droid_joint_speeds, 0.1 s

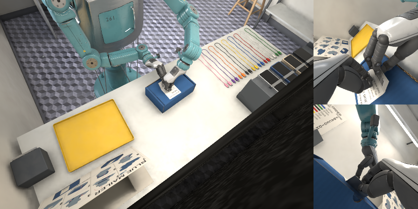R joints 29 -1 -72 86 104 79 -92, 504 39 93, 84 -12 -54, 53 -7 84, 0, tips 18 42 123, 21 51 124, 5 52 124. L joints 68 20 -60 74 81 -68 -49, 550 38 87, 7 0 -100, -3 100 0, 0, tips 15 -42 123, 21 -51 125, 4 -49 125. Torso joints 267. Base. Camera 928 -398 890, -36 34 -87, 61 79 6

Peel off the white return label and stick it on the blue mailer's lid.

[0.00, 0.00, 0.00, 0.01, -0.01, 0.01, -0.01, 0.99, 0.000, 0.000, 0.000, 0.000, 0.000, 0.000, 0.000, 0.000, 0.000, 0.00, 0.02, 0.00, 0.03, 0.00, 0.00, 0.01, 1.00, 0.015, -0.077, -0.043, -0.005, 0.057, -0.026, 0.005, 0.022, -0.011, 0.000, 0.000, 0.000, 0.00]
